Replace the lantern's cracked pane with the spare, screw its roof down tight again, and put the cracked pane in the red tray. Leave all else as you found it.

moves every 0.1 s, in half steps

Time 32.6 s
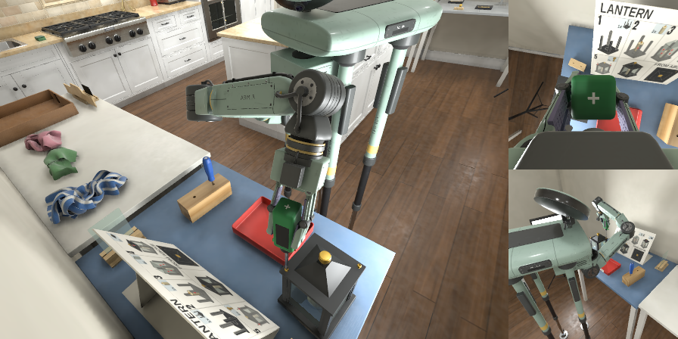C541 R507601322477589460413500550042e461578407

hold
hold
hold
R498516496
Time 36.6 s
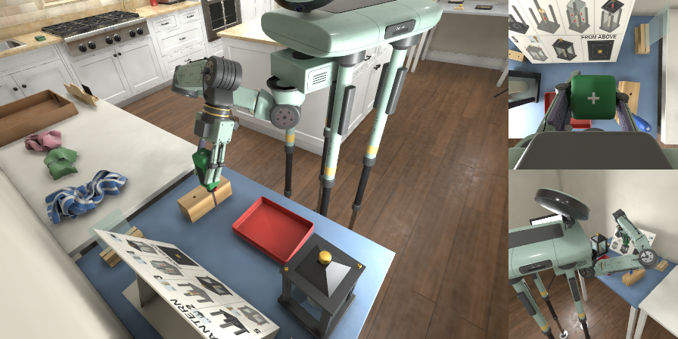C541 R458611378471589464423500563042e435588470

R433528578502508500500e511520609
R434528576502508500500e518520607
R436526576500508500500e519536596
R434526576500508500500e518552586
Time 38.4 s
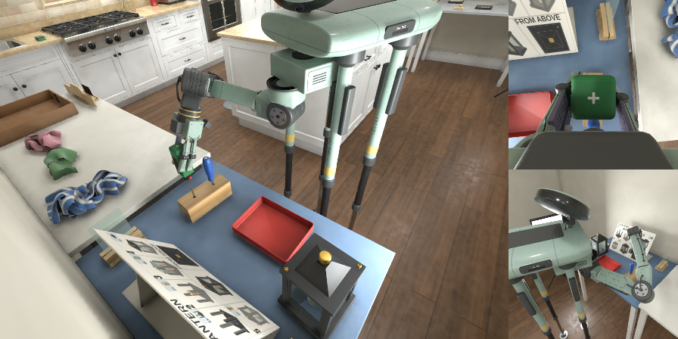C541 R433626407467589467429500570042e443609509

R502536502
R500548502
R500554500e505528511
R500554500
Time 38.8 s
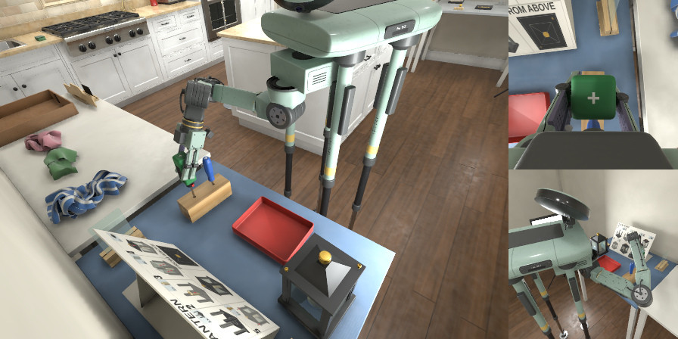C541 R433634407467589467429500570042e443614511

R502542500
R500526500
R500512500
hold
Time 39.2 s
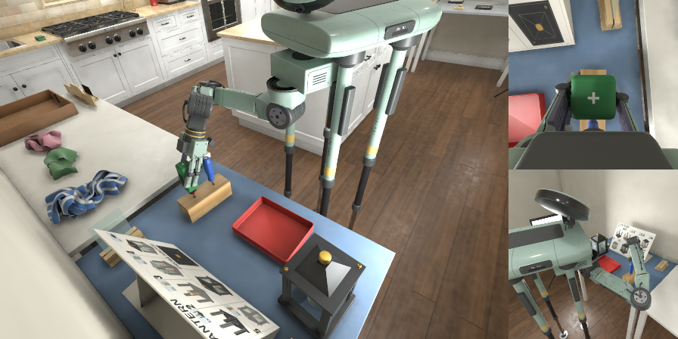C541 R433643407467589467429500570042e444618512

hold
R500500500500500500524
hold
hold
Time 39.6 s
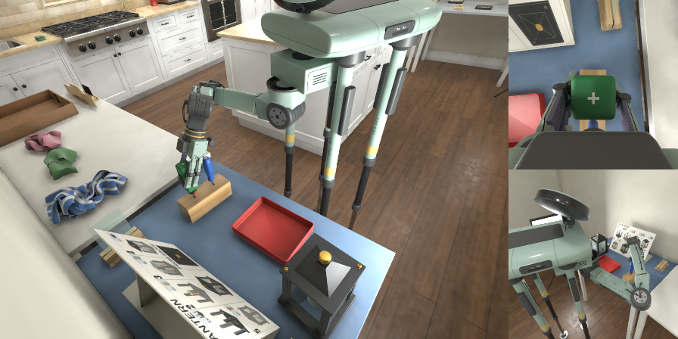C541 R433643407467589467429500570051e444618512

hold
hold
hold
hold
hold
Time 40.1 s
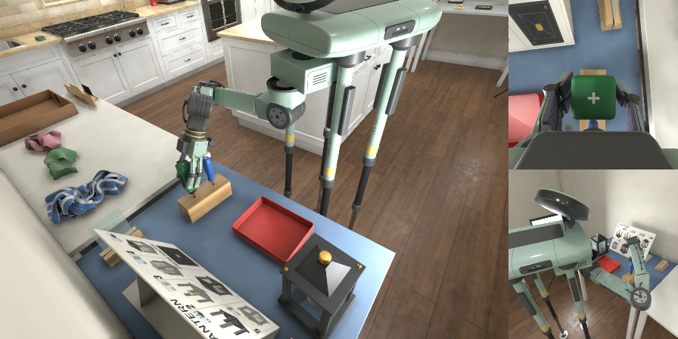C541 R433643407467589467429500570066e444618512

R509476509
R518450518
R527428527
R530422529e511450511
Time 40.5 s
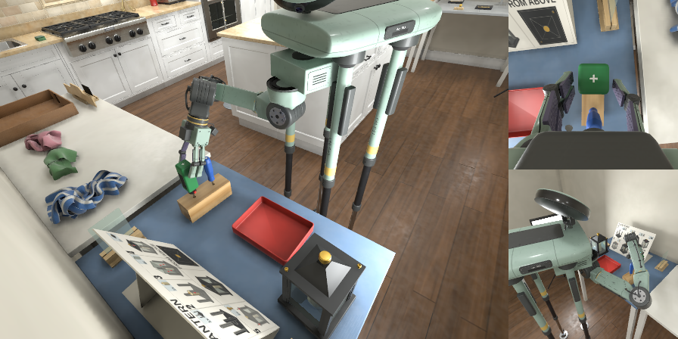C541 R437632411467589467429500570066e445614513

R529428523
R529444509502498498484
R533464490504494496500
R539476471505492495500
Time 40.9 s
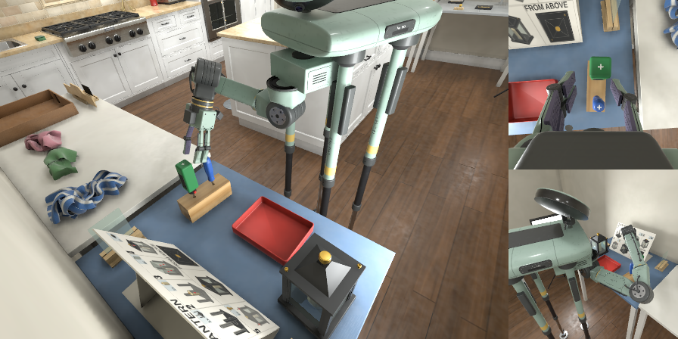C541 R444621412470590468427500568056e445605513

R553488452507488495500
R565492434507484493500
R570496425509480493500e469448409
R572496423509480493500e475448404
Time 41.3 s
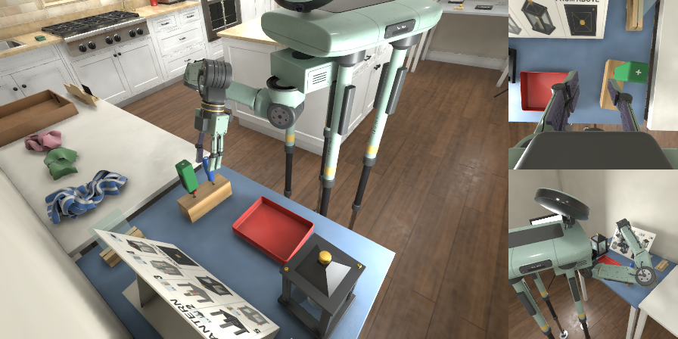C541 R458620398477593471419499559050e439596497

R573496421509480493500e480452396
R573496421509480493500e485458391
R575496421509480493500e493460388
R574498423507482493500
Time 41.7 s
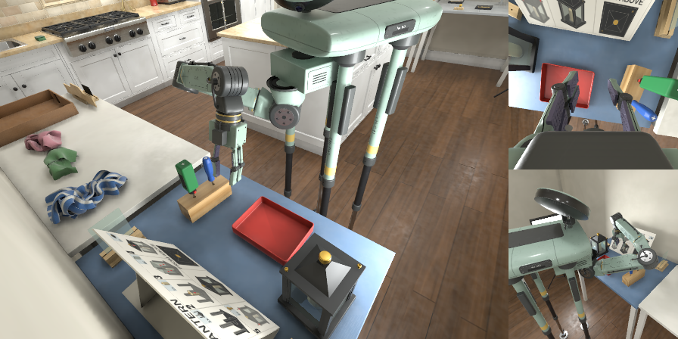C541 R474619382485596475412499547050e436585473

R572498423507482495500
R572498423509480495500
R574500423509480495500e521478389
R574500423509480495500e528480394
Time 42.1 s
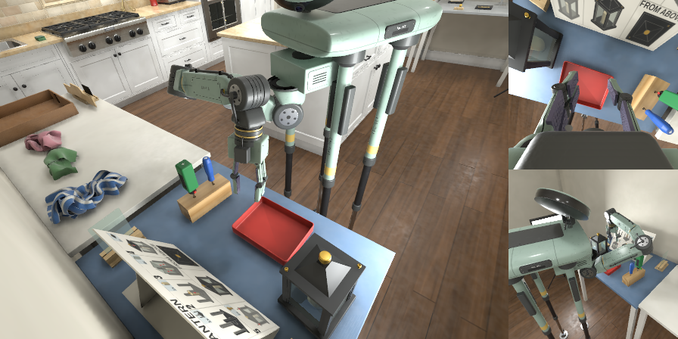C541 R489619365492598481406499534050e439580449

R574500423509480495500e534490391
R572500423508482497500e535518381
R571500421508482497500e540526381
R571502421510480497500e552512391
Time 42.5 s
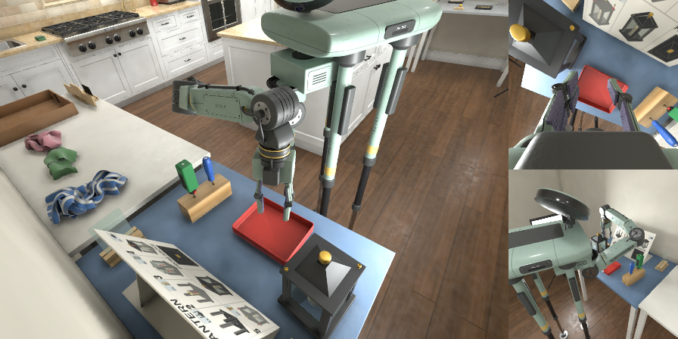C541 R505618349497599488402499521050e447581424

R573502421510480497500e563500402
R572500425510482499500
R570500425510482499500
R570500423508480499500
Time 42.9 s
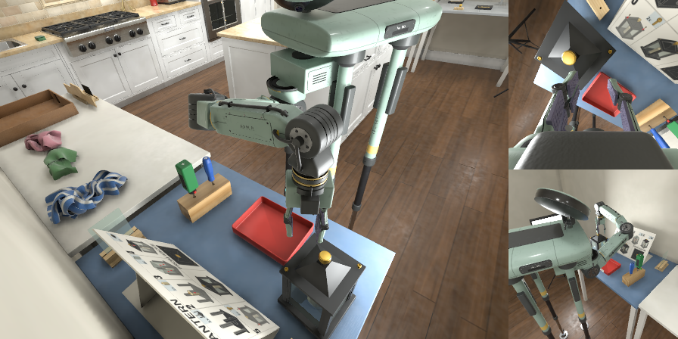C541 R520618333499600497400499507050e463581403

R559502435508484499500e575506435
R547500450506488499500e563504452
R525500473502492500500e534500478
hold
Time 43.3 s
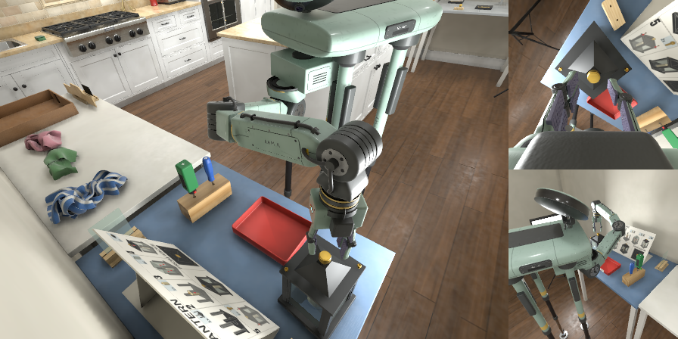C541 R529619324500600501400500499050e476582392

R498500498
hold
hold
hold
hold
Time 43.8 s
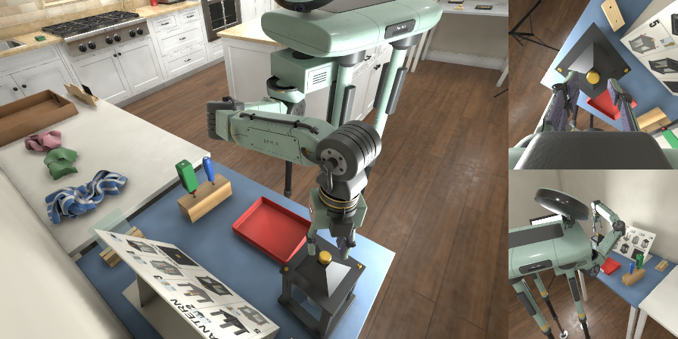C541 R529619324500600500400500499050e476582393

R500516500
R500532500
R500542500500502500500
R500538500
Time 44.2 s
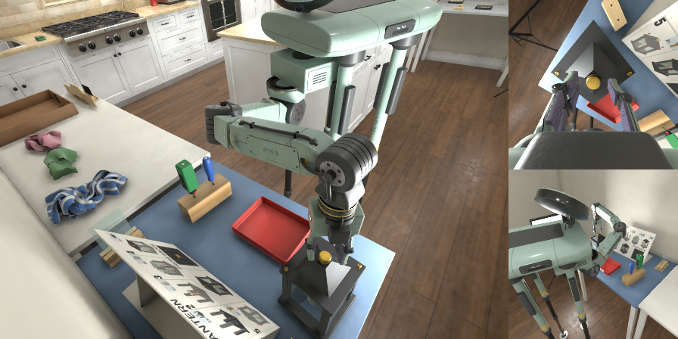C541 R529625324500600500400500499050e475585392

R500532500
R500522500
R500512500
hold
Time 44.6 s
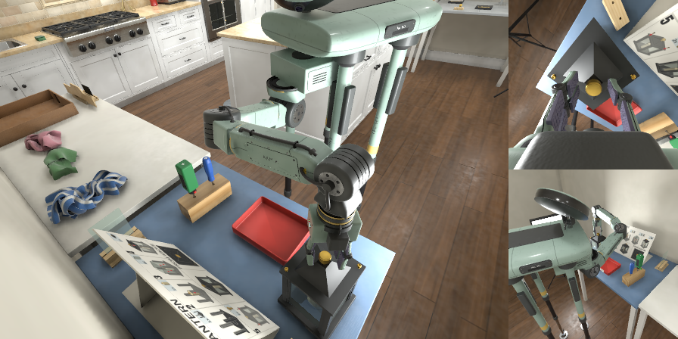C541 R529629324500600500400500499050e473588392

hold
R500500500500500498460
R500500500500500498460
R500500500500500500460
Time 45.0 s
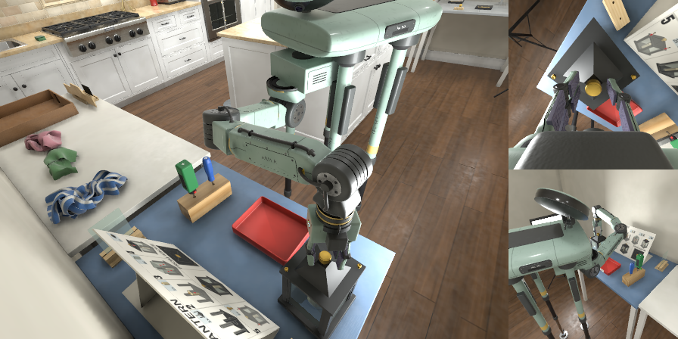C541 R529629324501600500400501499043e473588392

R500500500500500500460
R500500500500500500460
hold
hold
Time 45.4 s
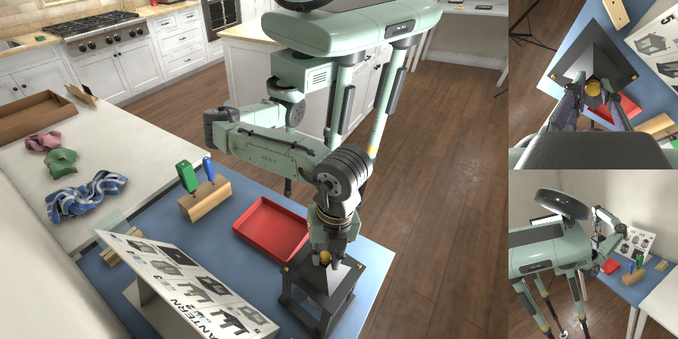C541 R529629324500600500400500500024e473588392

hold
hold
hold
R500490500
R500478500
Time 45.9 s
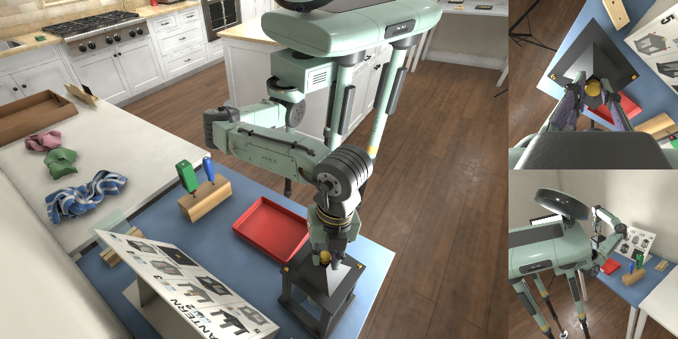C541 R529629324500600500400500500024e473588392

R500468500e510480501
R500466500e510478503
R500474500
hold
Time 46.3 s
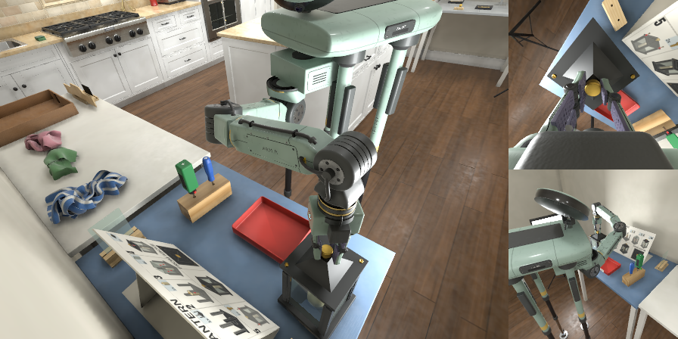C541 R529623324500600500400500499024e475584393

hold
hold
R518490516
R538482532
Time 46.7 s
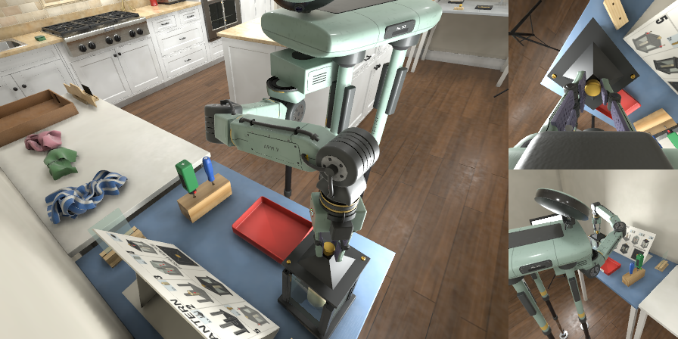C541 R531622326501600500400501499024e475584393

R558478550
R569482560e510478503
R578490567e514478500
R578502567e516486496
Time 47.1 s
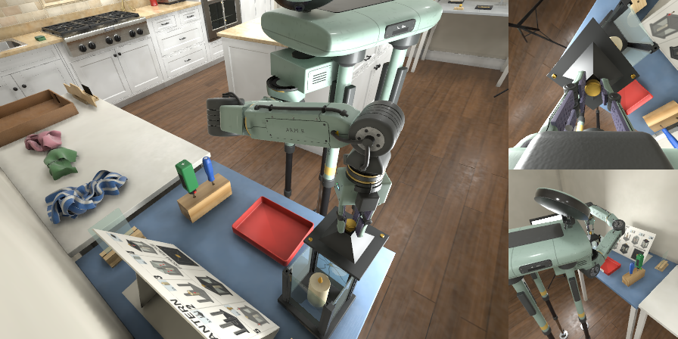C541 R546619338500600499400500499024e477580393

R572516562e515496494
R563528555e513502492
R548544547e507510491
R535558540e501518490
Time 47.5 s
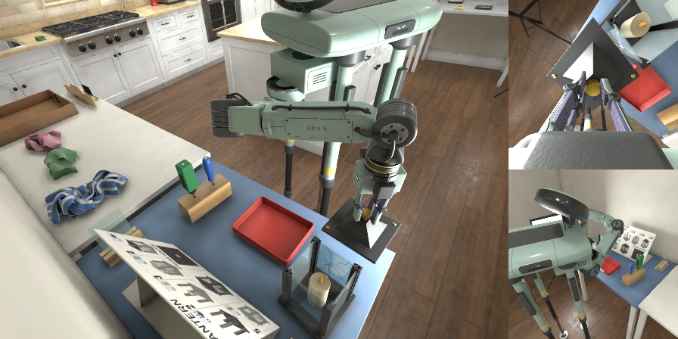C541 R558627350500600500400500499024e479580392

R520574532e493528491
R511586525e487534491
R500596518e483542492
R494598515e481542494
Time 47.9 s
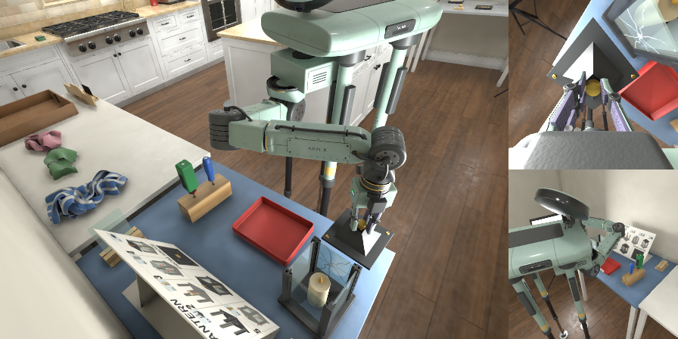C541 R560646354500600500400500499024e477587390

R491594513e483542496
R493580511e489536495
R497572506e491534495
R498562502e497526494
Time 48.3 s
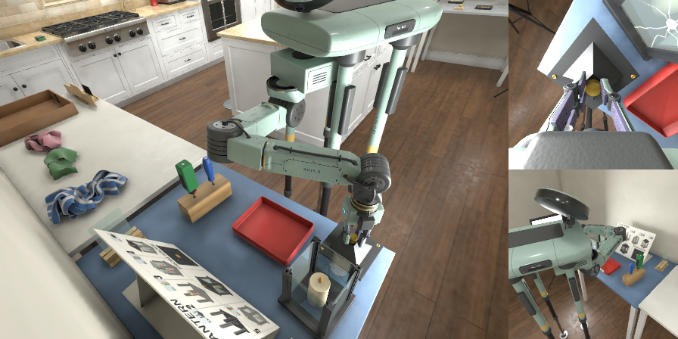C541 R558661356501600500400501500024e474596389

R498544500
R500526500
R500516500
R500514500
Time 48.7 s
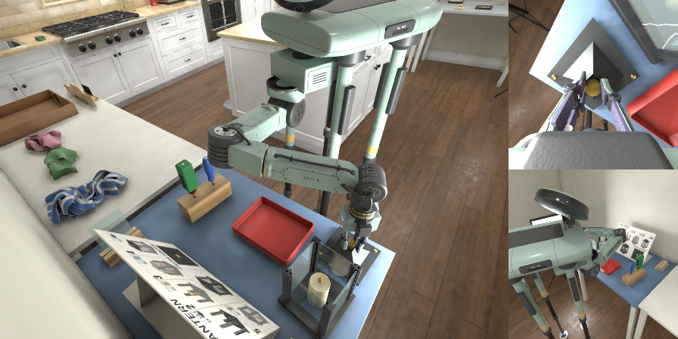C541 R558669356500600500400500499024e474599388

R500508500
hold
hold
R500502500500500500524
hold
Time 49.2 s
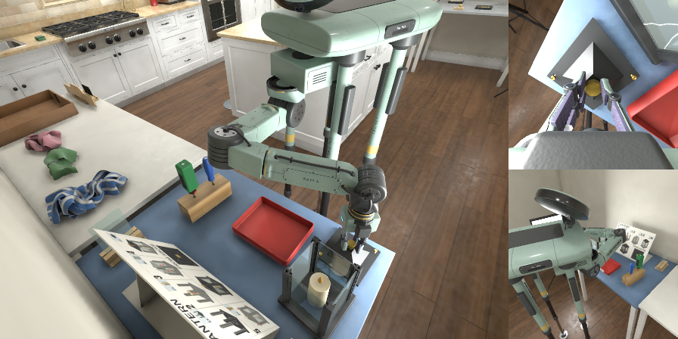C541 R558670356500600500400500499027e474600388

hold
hold
hold
hold
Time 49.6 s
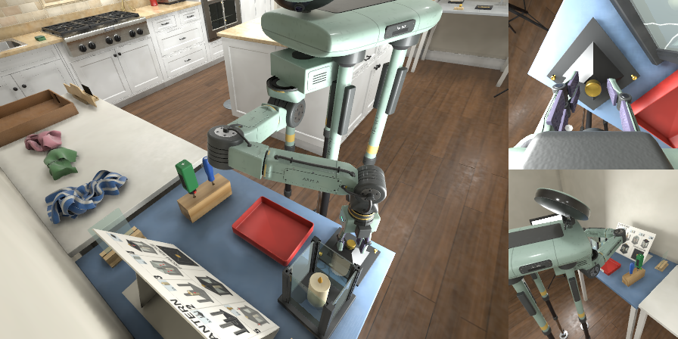C541 R558670356500600500400500499048e474600388

hold
hold
R500472500
R498444498500498500478
R493424493500490500500e499464510
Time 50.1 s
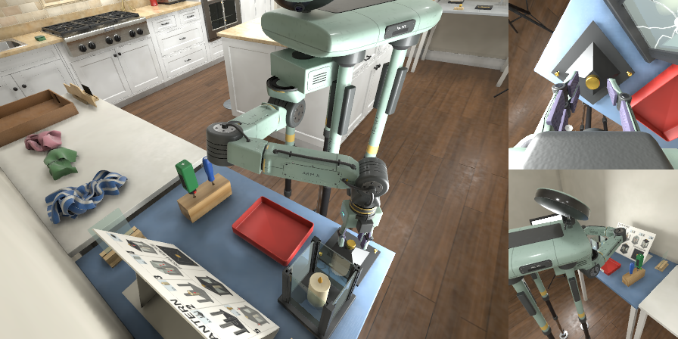C541 R558662356501600500400501498048e474597389

R488418485500480500500e497464512
R481424478500470502500e497474510
R475434473500464502500e495484509
R472440469500462500500e497488506
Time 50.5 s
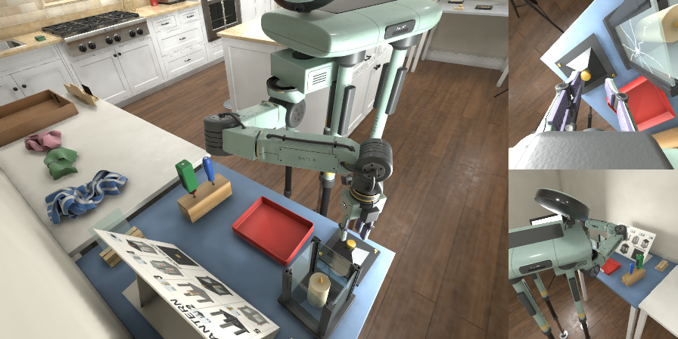C541 R554647351500600500403500476037e473592391

R470442467500460500500e497488506
R470446465500460502500e500488504
R468450463500462502500
R467462460500462500500
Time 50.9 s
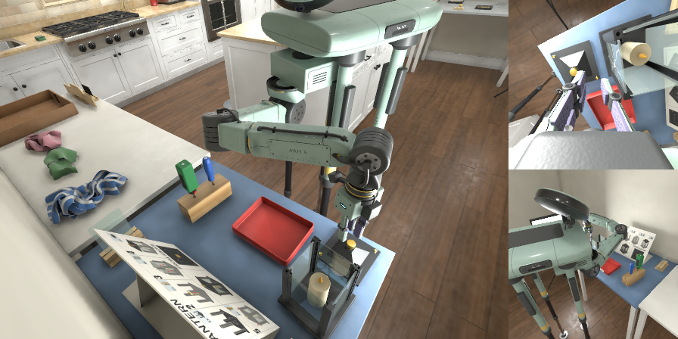C541 R547635344500600500414500449026e472590392

R462472454500462500500
R460482454500464500500
R463492460500468502500
R477498474498480502500
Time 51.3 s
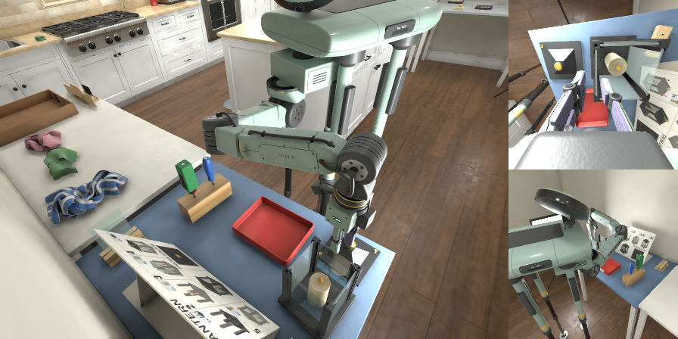C541 R539632335500600501429501429026e472592391

hold
hold
hold
hold
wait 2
